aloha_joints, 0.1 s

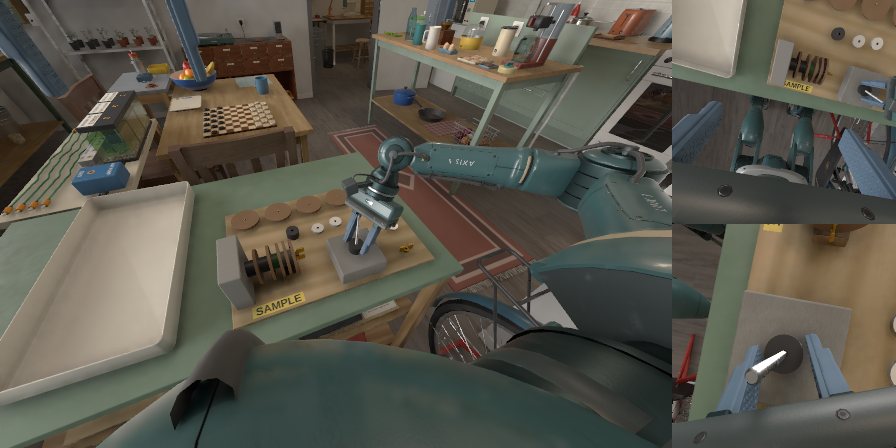R joints 73 60 -82 107 -75 75 -70, 396 -196 71, -17 42 -89, 92 38 0, 41. L joints 144 16 -112 77 -39 98 -125, 413 59 424, 0 0 -100, 0 -100 0, 110. Torso joints 355. Base. Head -22 46. Camera 104 -30 484, 64 -25 -73, -37 -93 0
[2.516, 0.271, -1.960, 1.352, -0.684, 1.719, -2.177, 1.00, 1.272, 1.051, -1.435, 1.876, -1.308, 1.316, -1.215, 0.37, 0.355, 0.000, 0.000, 0.000, -0.377, 0.811]

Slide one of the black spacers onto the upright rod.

[2.516, 0.270, -1.960, 1.352, -0.684, 1.719, -2.176, 1.00, 1.272, 1.052, -1.435, 1.876, -1.309, 1.315, -1.215, 0.40, 0.355, 0.000, 0.000, 0.000, -0.377, 0.810]
